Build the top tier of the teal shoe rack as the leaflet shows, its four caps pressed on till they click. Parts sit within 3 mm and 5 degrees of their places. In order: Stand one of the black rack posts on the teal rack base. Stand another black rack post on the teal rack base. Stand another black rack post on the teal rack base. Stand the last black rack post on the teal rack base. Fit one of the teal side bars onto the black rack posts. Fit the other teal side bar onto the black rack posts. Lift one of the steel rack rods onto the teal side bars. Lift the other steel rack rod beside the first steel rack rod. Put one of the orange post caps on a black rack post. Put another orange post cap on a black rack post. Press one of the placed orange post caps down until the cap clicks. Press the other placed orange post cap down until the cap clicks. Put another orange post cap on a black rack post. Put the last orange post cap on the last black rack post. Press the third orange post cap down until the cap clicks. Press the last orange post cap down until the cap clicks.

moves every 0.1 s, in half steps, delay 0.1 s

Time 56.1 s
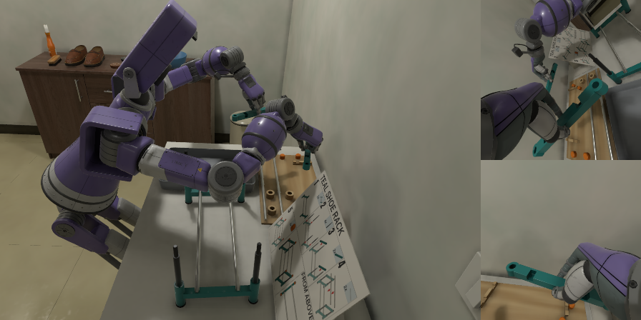C534 R566648489511592538597499474007t515530624i516560626m506545564r490542556e497636421 L522639539529594519446500584007t516469625i516439625m507455562r490457556e455623603

R493472491500504500500 L502498500
hold
hold
hold
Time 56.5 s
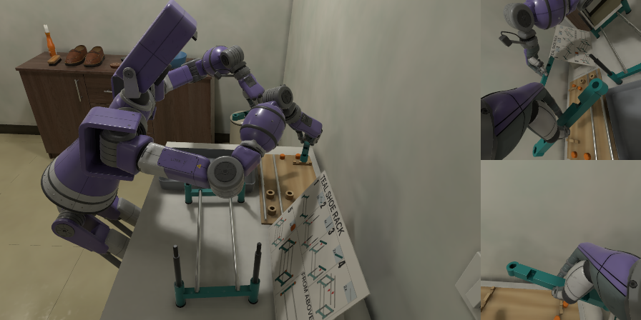C534 R565640486512592538595500470007t515530624i516560626m506545563r490542556e497632420 L523638539529594519446500584007t516469625i516439625m507455562r490457556e455623603

B497501497
B490502486
B480505471
B469508456
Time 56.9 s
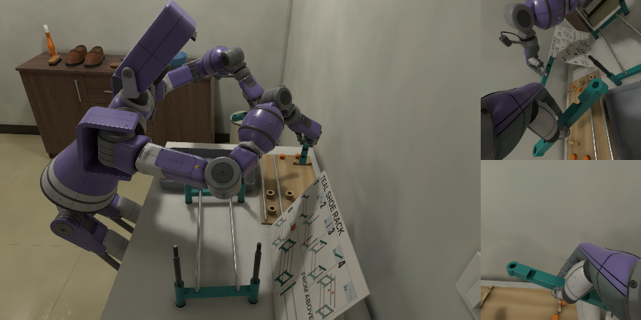C534 R563641483513592537595500468007t515530624i516560626m506545563r490542556e495632419 L522638536530594518447500585007t516469625i516439625m507455562r490457556e455623602

B459511443
B452513433
B447516425
B446516423
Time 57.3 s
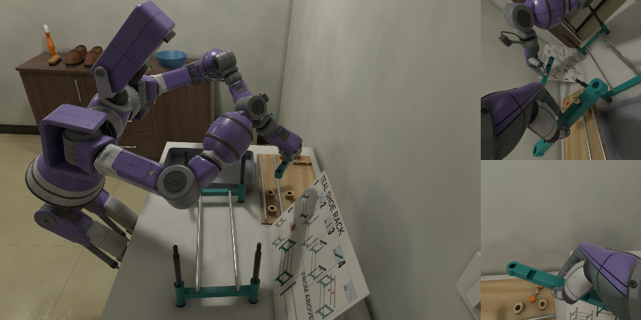C534 R542641459519592535588500453007t515530624i516560626m506545563r490542556e468632409 L511638518532594513462500593007t516469625i516439625m507455562r490457556e456623595

B447516425
B450515428
B456513437
B463510446
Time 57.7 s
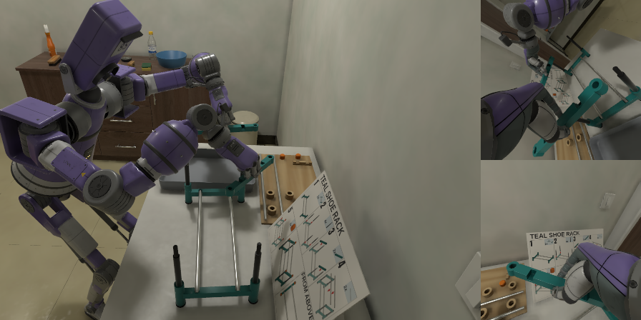C534 R511640435526592530576500435007t515530624i516560626m506545563r490542556e428632401 L493638499534594506483500598007t516469625i516439625m507455562r490457556e456623586

B472507460
B483504476
hold
hold
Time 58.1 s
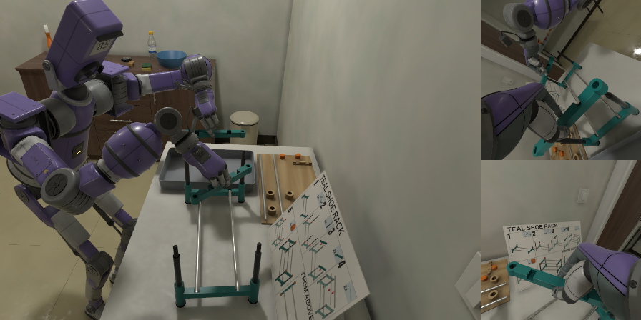C534 R494640426529592527569499428007t515530624i516560626m506545563r490542556e404633400 L483638492535594502493500600007t516469625i516439625m507455562r490457556e455623580

L504502498
hold
Rt503512497m500500499r500501500
hold
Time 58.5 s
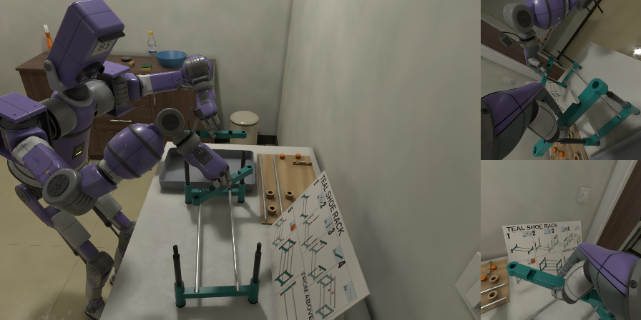C534 R495641426529592527569500428007t516530624i516560626m506545563r490543556e405632400 L484638492535594502493500600007t516469625i516439625m507455562r490457556e455623580

hold
R499500478500510500500 L501504497
R496500456500520500500 L500508496
R495502433500530500500 L500512491
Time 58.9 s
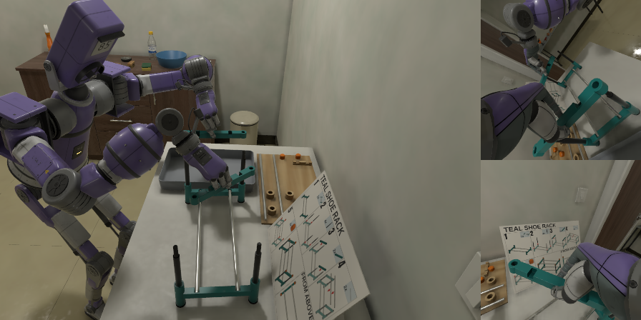C534 R495641423530592526566500425007t517530624i516560626m507545563r490543556e404632400 L484639491535594502493500600007t516469625i516439625m507455562r490457556e455623580

R494504422500536500500 L502514488502500499500
R494508415500538500500 L504518485
R494510411501540502500 L504520485502500499500
R495512413501540502500e496494495 L503520486
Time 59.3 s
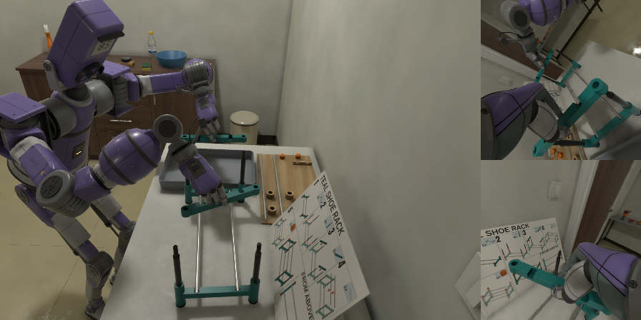C534 R494642407535592518546500411007t517530624i516560626m507545563r490543556e402632398 L484642489535594503492499600007t516469625i516439625m507455562r490457556e456624579

R495512417500540500500e496490495 L503520486503500501500
R495516419498538501500t500512496 L502518488
R495518419498538501500 L502514490
R495518433500532500500 L501510493
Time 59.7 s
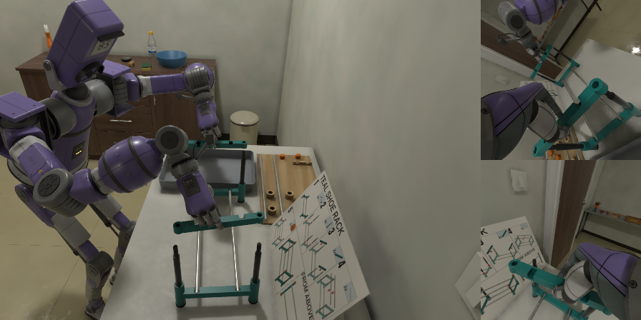C534 R493645387538592507516501401007t516530624i516560626m507545563r490543556e402631397 L485646486534594505492498600007t516469625i516439625m507455562r490457556e457626576

R497512453500522500500 L502506495
R498508475498512501500
L500502500
hold
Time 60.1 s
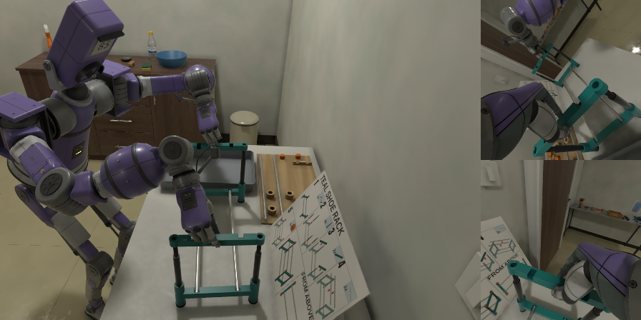C534 R493647380538592502506500400007t516530624i516560626m507545563r490543556e402631398 L485647485535594504493498600007t516469625i516439625m507455562r490457556e458626576

hold
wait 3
R503500501
hold
hold
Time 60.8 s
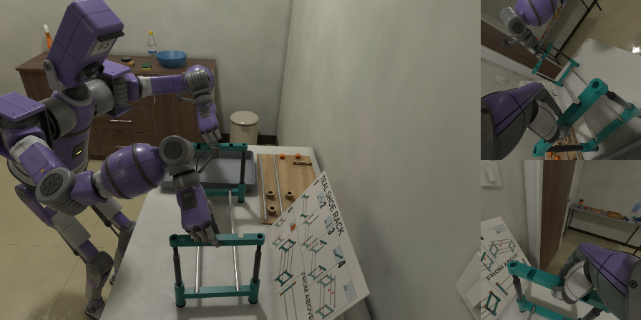C534 R493647380538592502506500400007t516530624i516560626m507545563r490543556e403631398 L485647485535594504493498600007t516469625i516439625m507455562r490457556e458627576

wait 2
R500502500500498500500 L500502500
R500506500 L500506500
R500510500500498500500 L500510500
R500510500 L500510500
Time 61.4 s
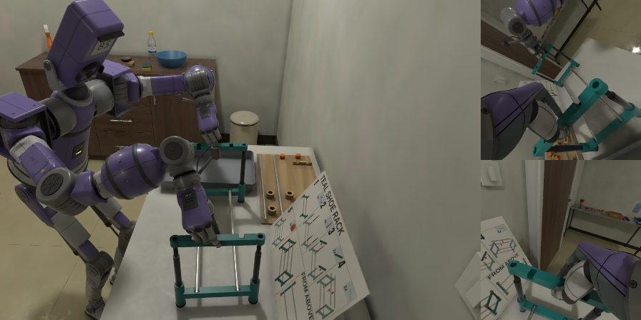C534 R493648380538592502507500400007t516530624i516560626m507545563r490543556e403631398 L485648485535594504493498600007t516469625i516439625m507455562r490457556e458627576

R500510500 L500508500
R500508500 L500508500
R500508500 L500508500
R500508500 L500508500
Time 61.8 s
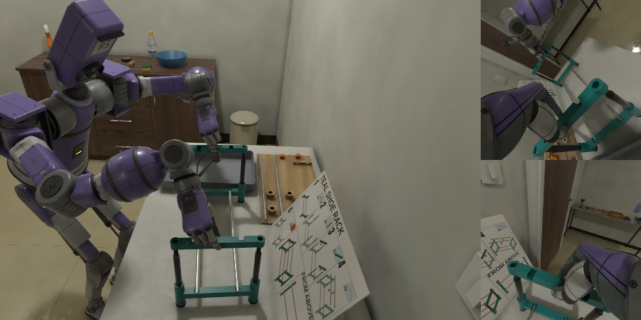C534 R493650380538592503507500400007t516530624i516560626m507545563r490543556e402632398 L485650485535594504493498600007t516469625i516439625m507455562r490457556e457628576

L500506500
hold
R500500500
hold
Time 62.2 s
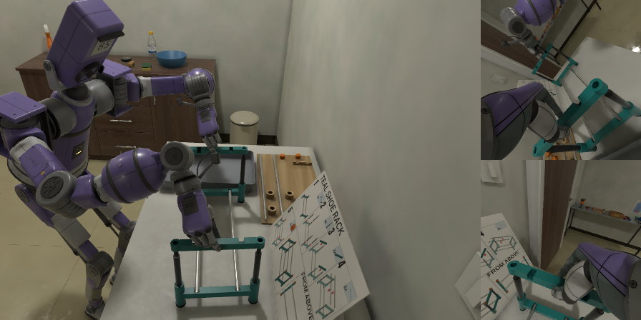C534 R493651380538592503507500400007t516530624i516560626m507545563r490543556e402633398 L485651485535594504493498600007t516469625i516439625m507455562r490457556e457628576

hold
R500504500 L500504500
R498508501t501511497i501488496 L500508500
R498512501 L500510500
R500512500 L500510500
R500510500 L500510500
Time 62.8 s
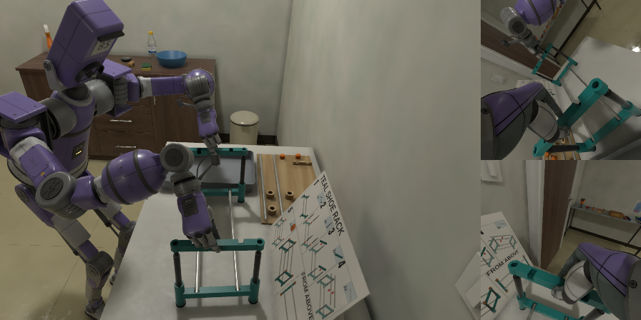C534 R493652381538592503507500400007t516530624i516560626m507545563r490543556e402634398 L485652485534594504493498600007t516469625i516439625m507455562r490457556e457629577

R500510500 L500510500
R500510500 L500510500
R500510500 L500510500
R500510500 L500510500
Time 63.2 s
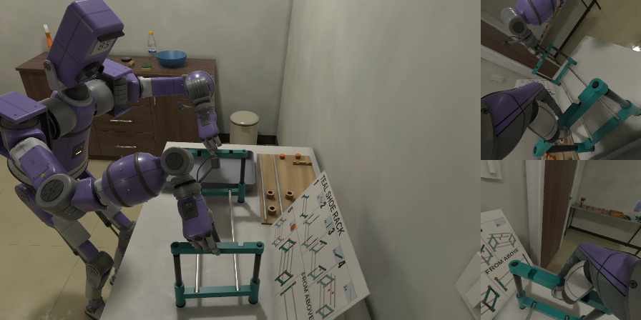C534 R493655381538592503507500400007t516530624i516560626m507545563r490543556e401635398 L485654485535594504493498600007t516469625i516439625m507455562r490457556e457630577

R500510500 L500512500
R500510500 L500512500
R500510500 L500510500
hold
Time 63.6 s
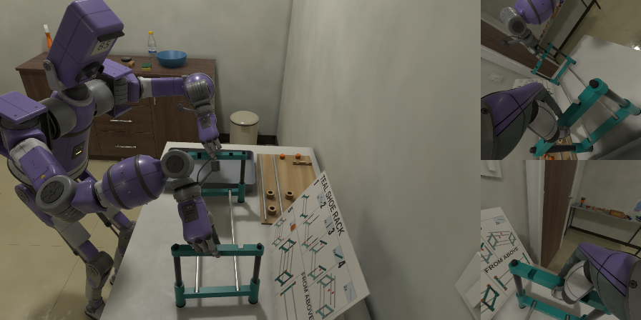C534 R493657381538592503507500400007t516530624i516560626m507545563r490543556e401637398 L485657485534594504493498600007t516469625i516439625m507455562r490457556e456631577

hold
R500502500
hold
hold
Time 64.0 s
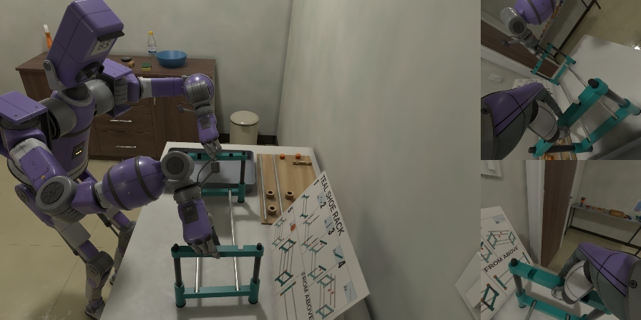C534 R493657381538592503507500400007t516530624i516560626m507545563r490543556e401637398 L485657485535594504493498600007t516469625i516439625m507455562r490457556e456631577

hold
Rt500506499i501494498 L500502500t501494498i501506498
R500502500t500501500i500499500 Lt499500500i500501500
Rt500499500i500501500 Lt500501500i500499500
Rt500499500i499502500 Lt500501500i500498500
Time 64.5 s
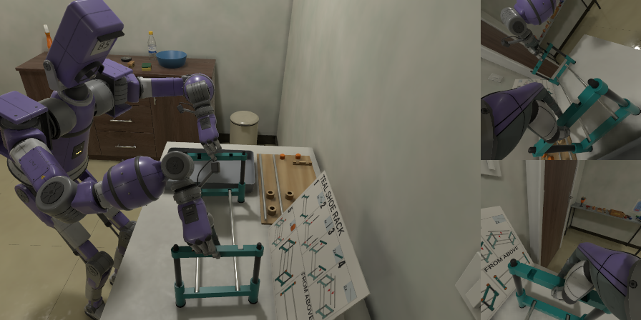C534 R493657381538592503507500400009t516529624i516561626m507545563r490543556e401637398 L485657485535594504493498600009t515470625i516438626m507455562r490457556e456631577

Rt500498500i499502500 Lt501502500i500498500
Rt501497500i500503500 Lt501503500i500497500
R500500500t500496500i500506500m500499504r500498504 Lt500504500i500496500m500501504r500501504
Rt500498500r500499505 Lt499502500i499497500m500502507r500502506
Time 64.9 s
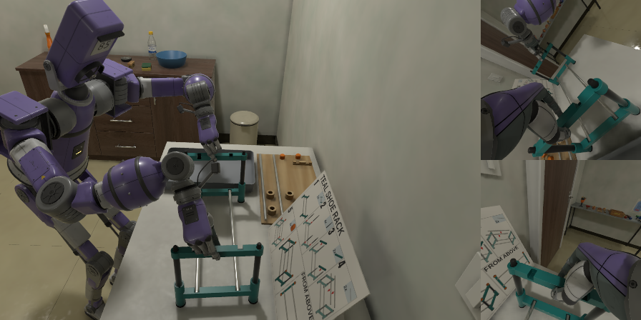C534 R493658381538592503507500400013t516527624i515564626m507545563r490543556e401637398 L485658485535594504493498600013t516473625i516435626m507455563r490457556e456631577

Rt499500500i500503500m500499508r500499505 Li499498500m500501508r500503507
Rm500500505r500499505 Lm500502505r500501505
Rm500501504r500499504 Lm499501503r500500504
Rm500500502r500499504 Lm499500502
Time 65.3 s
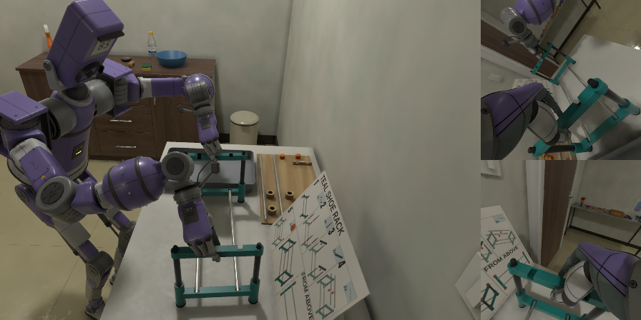C534 R493658381538592503507500400015t515526624i515568626m507544570r490541563e401637398 L485658485535594504493498600015t515474625i515432626m507457571r490460564e456631577

R497490499m500500502 L497490499m500500502r500500502
R493474499m500500502e497484493 L493474499m500499502
R491462500m500500502e496476491 L490460498
R493458499 L493458499m500499501
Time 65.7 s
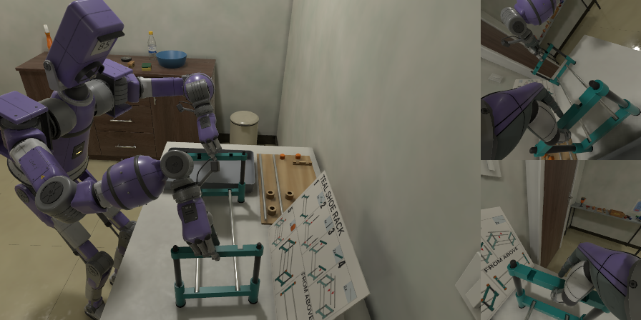C534 R493656380538592503507500400015t515526624i515568626m507544572r490540566e401636397 L485655485534594504492498600015t515474625i515432626m506457573r490460566e457630577

R498468501 L497468499
R501484502
L502496499m500500501
hold
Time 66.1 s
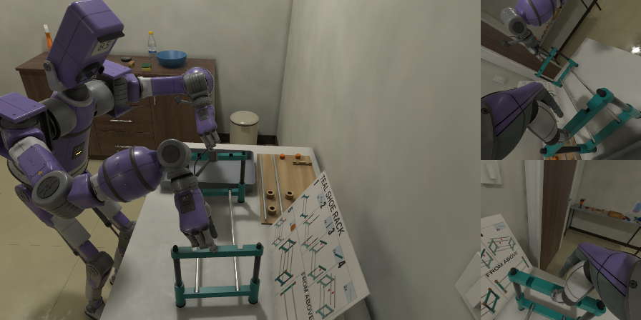C534 R492649380538592503507500400015t515526624i515568626m507544574r490540566e401632397 L484649485535594504493498600015t515474625i515432626m506457574r490460566e458628576

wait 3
Lt500504501i500495501
Lt499515502i499482502
Lt500528501i500470500
Lt500532498i500470497
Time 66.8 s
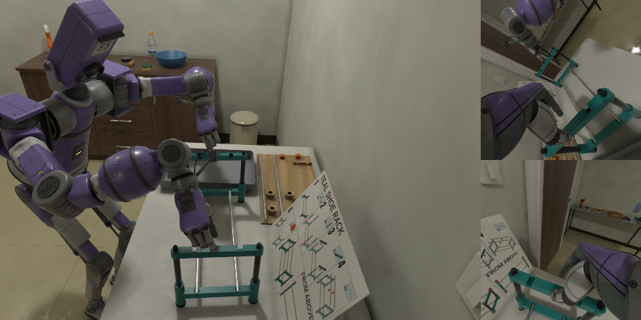C534 R492649381538592503507500400015t515526624i515568626m507544574r490540566e401632397 L484649485535594504493498600030t515484626i514420628m506457574r490460566e458628576

Lt501523496i501481496
Lt500512497
hold
hold
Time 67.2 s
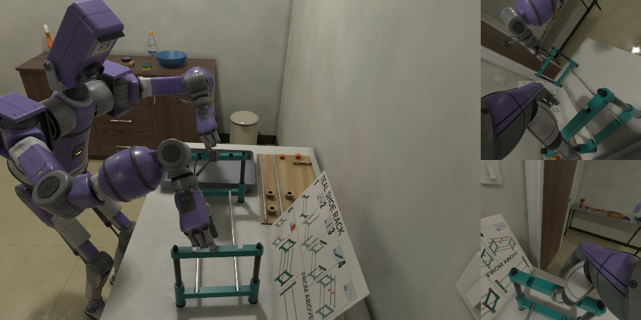C534 R492649381538592503507500400015t515526624i515568626m507544574r490540566e401632397 L484649485535594504493498600071t515512623i515397624m506457574r490460566e458628576

hold
Rt500499500i500502500
Rt499490502i499512502
Rt499476502i499525501
Rt500468499i500531498
Rt501473497i501524496m500500501
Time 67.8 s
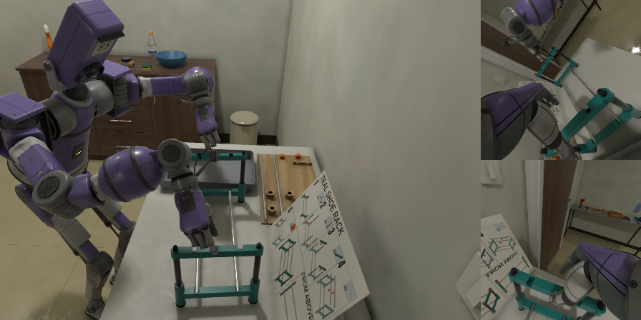C534 R492649381538592503507500400041t514509627i514587628m507544574r490540566e401632397 L484649485535594504493498600071t515512623i515397624m506457574r490460566e458628576

hold
Rt500493498
hold
Rt500503501i500499500 Li500501500
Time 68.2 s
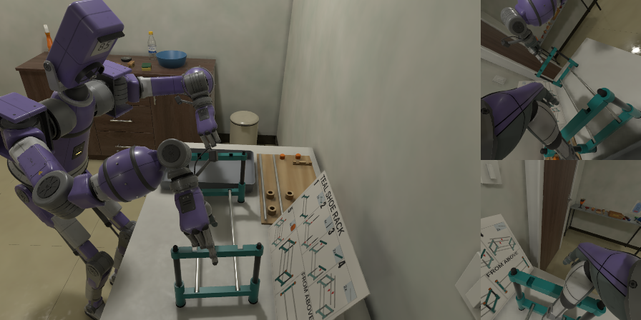C534 R492649381538592503507500400071t515489623i515605624m507544574r490540566e401632397 L484649485535594504493498600071t515512623i515397624m506457574r490460566e458628576

R498490501500496500500t500510501i500494501 L502498495498496501500t500494501i500506501
R493476503499490503500t500511501i500489501 L505492487497490503500t500489502i500511501
R488458507497482503500t500511500i500486498 L511486476496482506500t500488501i500508499e511488476
R485444511496476506500t500509496i499486492 L515482465493476509500t500489499
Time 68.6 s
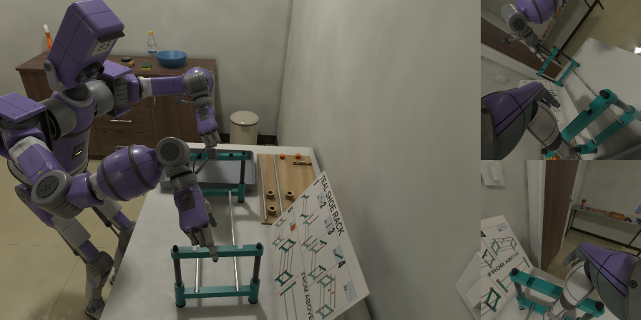C534 R491646381537593504512499401056t515499625i515596625m507544574r490540566e400630395 L485648483533594505488499599057t515504625i515407627m506457574r490460566e459627573

R481436511496472506500t500511490i500487485 L516480462492474512500t500490493i500506491
R481436512496472506500t501512483i501489485 L516480462492474512500t500489486i500511483
R483442512498476505500t501509486i502490491 L516482467493476509500t501489484i501511484
R488458507498482505500t501510491i502490497 L512486473494482507500t501490488i501510490
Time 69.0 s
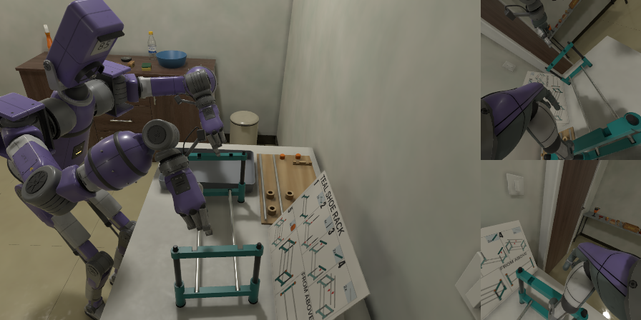C534 R488635383533594507528497404035t516512615i516579611m507544574r490540566e398626394 L487645477525597505472502596039t515491618i515417617m506457574r490460566e461625566

R493476503499490503500t501511497i501495500 L506492484495490504500t501488494i501510497
Rt501511499i500495500 Lt501490498
Rt500504500i500499500 Li501505500
R501500502500500500500t499497500i500497499m500500499r500500499 Lt500499500i500501500
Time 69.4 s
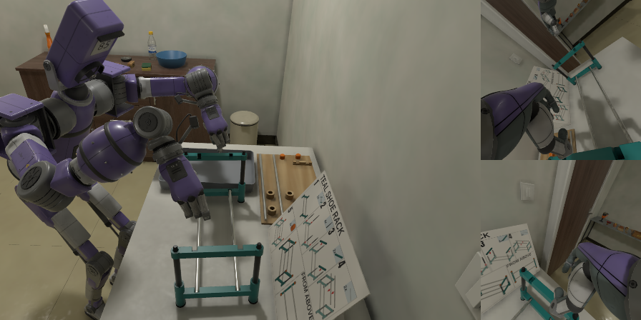C534 R486629384530595509536497407018t517524606i517570608m507544574r490540566e397623393 L489643473521598504464504593019t517477606i517430607m506457574r490460566e463624562

Ri500497500m499500500r500499500 Lt499503499i500502499m500500499r500500499
R500500500t500502500 Lt500503500i500501500m499500500r500501500
Rt501504500r500500501 Lt500497500i500502500r500500501
Rt501504500 Lr500500501
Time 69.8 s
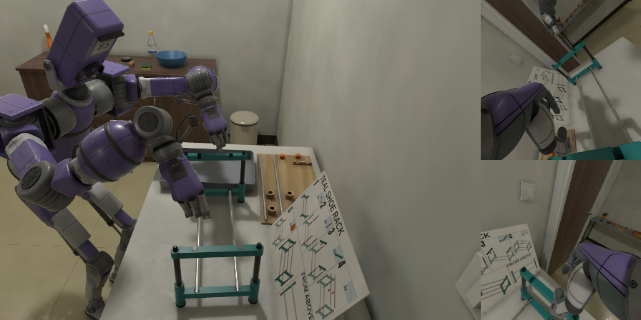C534 R486629385530595509536497407017t516523607i517567608m506544574r490540566e397623393 L489643473521598504464504593018t516477606i517432607m506457574r490460566e462625562

Rt500500499i500498499r500501500 Lt501496500
Ri500499500 Lt500500499i500502500m501500500r500500499
Rt500500499 Lt500499500i500501500 B503502506
Rt500503500i500497499m500500499r500500499 Lt500499500i500502500 B509506518
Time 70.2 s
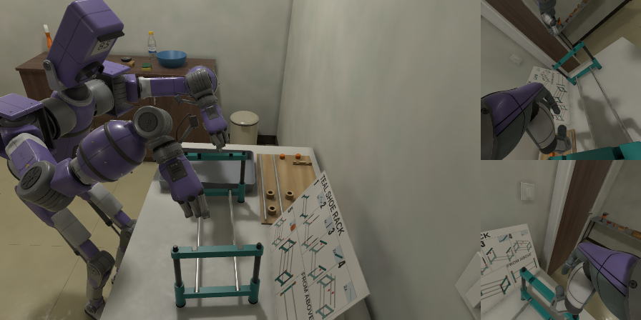C534 R486629384530595509536497407014t517526606i517566608m506543574r490541566e398623393 L489643473521598504464504593013t517474606i517434607m506457574r490460566e463625563

Rt501505499i501494498m501500497r500500497 Lt500500501i500500501 B516511534
Rt500500501i500501500m501500500r500499500 Lt500499500 B523516549
Rt500500501 Li500499500 B528520560
Rt500499501i499503501m500500502r500500502 B532523570
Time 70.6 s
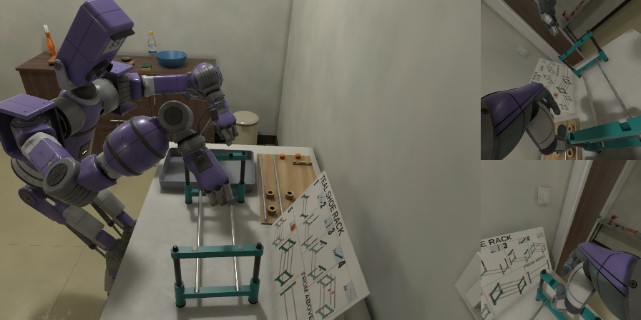C534 R502629397530595512544497410009t517529605i518563607m507543572r490540564e413623399 L497643486521598506456504590012t517473607i517434608m507457574r490460566e464625573

Ri500501500 B533525574
B534526576
B534526575
B532523569
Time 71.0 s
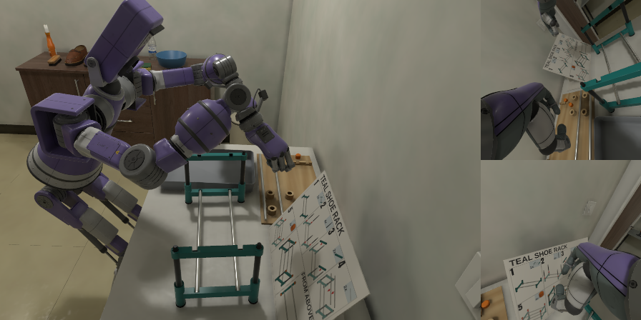C534 R538629436526595518562497421012t517528606i517566608m507543574r490540566e451623419 L515643522519598510439504579012t517472606i517434608m507457574r490460566e464625600

B529521562
B523517550
B516512536
B509507522
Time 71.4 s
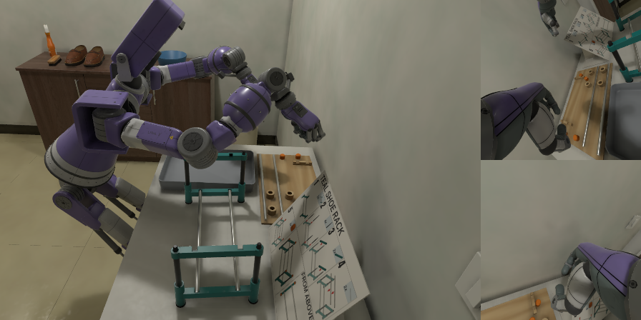C534 R563629478522595522575497434012t517528606i518566607m507543574r490540566e482623445 L524643557517598513425504566012t517472606i517434608m507457574r490460566e459625625

hold
hold
hold
hold
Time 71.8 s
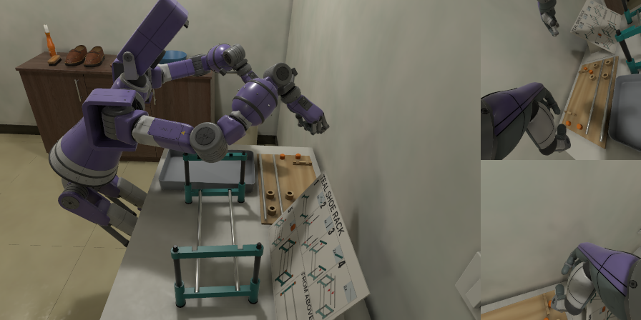C534 R565629483522595523577497436012t517528606i518566607m507543574r490540566e484623447 L524643561517598514423504564012t517472606i517434608m507457574r490460566e458625627

hold
hold
hold
R494522499498494500500 L499520492498494502500
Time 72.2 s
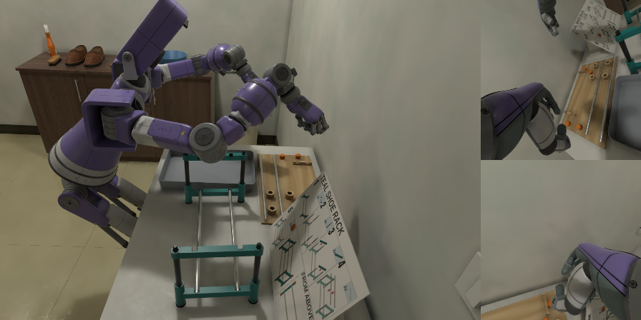C534 R565629483522595523577497436012t517528606i518566607m507543574r490540566e484623447 L524643562517598514423504564012t517472606i517434608m507457574r490460566e458625627

R488550501496486502500 L498544482494486503500
R482580500496476504500 L501570472489478505500
R478596500494470503500 L505584466485472507500
R474610501493468505500 L514596463485468509500
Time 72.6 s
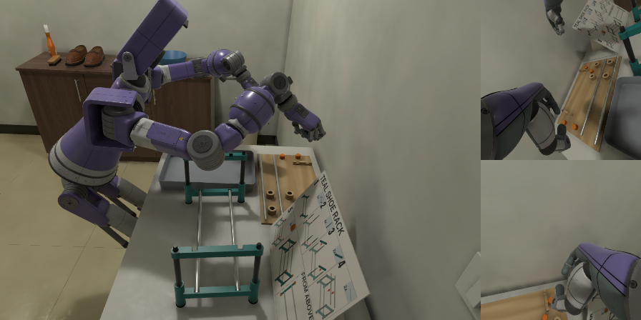C534 R562640483518596522584497446012t517528606i518566607m507543574r490540566e480632441 L524653558513599510416505555012t517472606i517434608m507457574r490460566e459631625

R474612501491468505500e466550456 L522596462483466508500
R476608502493468505500 L533590467485468507500
R474610503493466505500 L541590468485468507500e518544462
R474608503494468503500 L551586471485468507500
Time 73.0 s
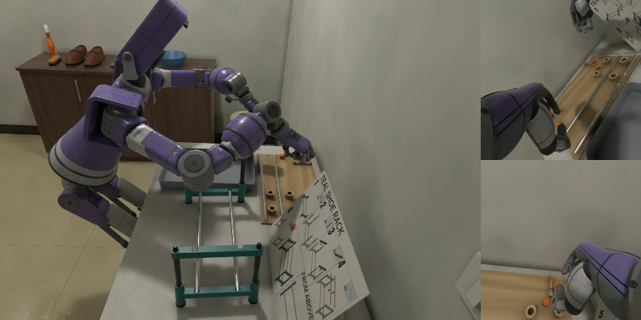C534 R557663483510597520594497467012t517528606i518566607m507543574r490540566e473642433 L529672550505600501406504533012t517472606i517434608m507457574r490460566e463641618

R474610503492468503500 L561584474483466506500
R474610501491468505500 L567580477483468506500
R476602502493470505500 L568570479485470505500
R480584500496476504500 L558556484490476503500
